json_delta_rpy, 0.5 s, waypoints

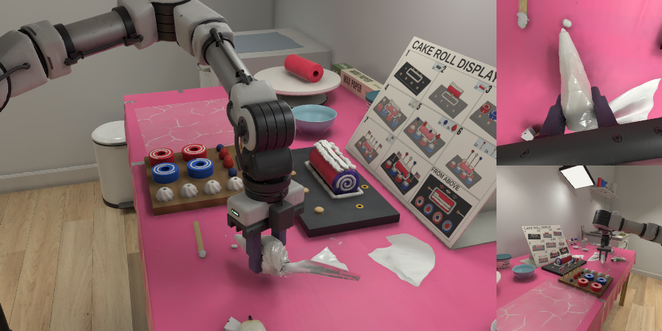R 646 -217 799, 0 0 -100, 93 36 0, 34. Base. Camera 455 -801 1280, 24 86 -46, 96 -28 -1

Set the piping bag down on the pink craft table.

{"arm": {"position": {"x": -3.1, "y": 7.7, "z": -25.8}, "rotation": {"roll": 0.0, "pitch": -0.1, "yaw": -0.1}, "grip": 0.58}, "base": {"forward": 0.0, "left": -0.1, "turn_left": 0.0}}
